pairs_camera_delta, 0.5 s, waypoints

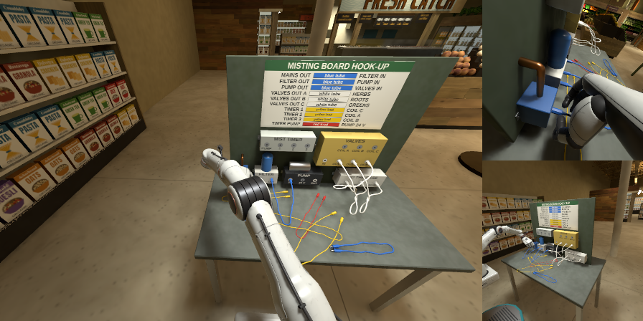R 3 128 1047, 5 55 84, 99 9 -12, 11, tips 24 43 154, 25 90 156, 9 61 105, -14 57 94, -31 55 85. Base. Camera 1584, 0 -81 -59

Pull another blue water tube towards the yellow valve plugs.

position x=+45 y=+32 z=-68 rotation rx=-0.7 ry=-0.4 rz=-0.4 grip=-1 thumb thumb_x=-1 thumb_y=+1 thumb_z=+0 index index_x=+0 index_y=-1 index_z=+0 middle middle_x=+0 middle_y=+0 middle_z=+0 ring ring_x=+0 ring_y=-1 ring_z=+0 little little_x=+0 little_y=+0 little_z=+0 | base forward=+0 left=+0 turn_left=+0.0
